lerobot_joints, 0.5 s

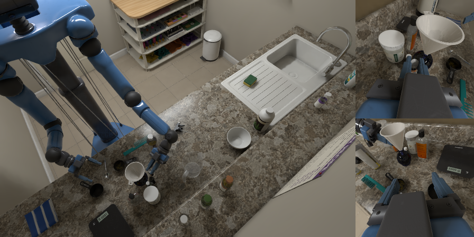R joints 5 -3 121 37 -69 -37, 553 -132 153, 71 50 -50, 57 -82 0, 88. L joints 9 46 40 62 -83 -91, 725 116 124, 22 -85 -47, -97 -25 0, 20. Torso joints 761. Base. Camera 1103 79 1215, -43 28 -86, 61 79 -4
{"right_j1.pos": 5.0, "right_j2.pos": -3.0, "right_j3.pos": 121.2, "right_j4.pos": 36.6, "right_j5.pos": -69.3, "right_j6.pos": -37.3, "right_grip.pos": 94, "left_j1.pos": 8.7, "left_j2.pos": 46.5, "left_j3.pos": 39.5, "left_j4.pos": 62.2, "left_j5.pos": -83.1, "left_j6.pos": -91.1, "left_grip.pos": 22, "t1.pos": 761.2, "forward.pos": 0.0, "left.pos": 0.0, "turn_left.pos": 0.0}

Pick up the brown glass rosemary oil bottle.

{"right_j1.pos": 0.4, "right_j2.pos": -1.4, "right_j3.pos": 121.8, "right_j4.pos": 28.9, "right_j5.pos": -61.8, "right_j6.pos": -37.1, "right_grip.pos": 51, "left_j1.pos": 9.3, "left_j2.pos": 44.9, "left_j3.pos": 46.5, "left_j4.pos": 62.2, "left_j5.pos": -85.7, "left_j6.pos": -86.2, "left_grip.pos": 19, "t1.pos": 761.2, "forward.pos": 0.0, "left.pos": 0.0, "turn_left.pos": 0.0}
